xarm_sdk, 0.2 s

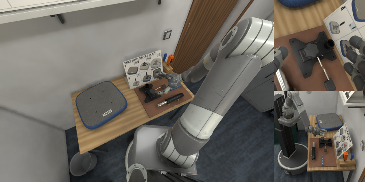R 528 25 243, 19 67 -72, 96 4 29, 114, tips 0 -73 176, 30 65 178, 0 65 178, -30 65 178. Base. Head 5 57. Camera 10 163 931, 54 5 -84, 9 -100 0
arm.set_servo_cartesian([528.3, 25.0, 242.6, 158.2, -39.1, 106.5])
arm.set_gripper_position(639)
arm.move_thumb(0.0, -73.1, 176.4)
arm.move_index(30.3, 64.6, 178.1)
arm.move_middle(0.0, 64.6, 178.1)
arm.move_ring(-30.3, 64.6, 178.1)
base.move(0.0, 0.0, 0.0)
head.move(5.0, 57.5)

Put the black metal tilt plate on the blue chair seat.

arm.set_servo_cartesian([532.8, 21.7, 218.3, 161.4, -33.0, 106.3])
arm.set_gripper_position(544)
arm.move_thumb(0.0, -65.6, 175.9)
arm.move_index(30.3, 52.5, 178.1)
arm.move_middle(0.0, 52.5, 178.1)
arm.move_ring(-30.3, 52.5, 178.1)
